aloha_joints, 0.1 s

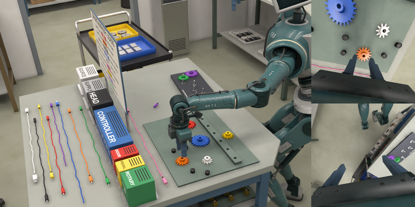R joints 156 43 -120 98 -42 104 -131, 355 -218 351, 0 0 -100, 0 100 0, 110. L joints 87 83 -84 52 87 -93 11, 357 703 63, 0 0 -100, -66 75 0, 36. Torso joints 332. Base. Camera -63 1774 986, 37 -77 -52, -92 -38 -8
[1.527, 1.446, -1.458, 0.914, 1.527, -1.621, 0.186, 0.33, 2.731, 0.742, -2.089, 1.714, -0.739, 1.813, -2.291, 1.00, 0.332, 0.000, 0.000, 0.000]

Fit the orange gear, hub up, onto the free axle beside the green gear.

[1.554, 1.443, -1.525, 0.900, 1.554, -1.591, 0.167, 0.33, 2.730, 0.742, -2.089, 1.714, -0.739, 1.813, -2.290, 1.00, 0.332, 0.000, 0.000, 0.000]
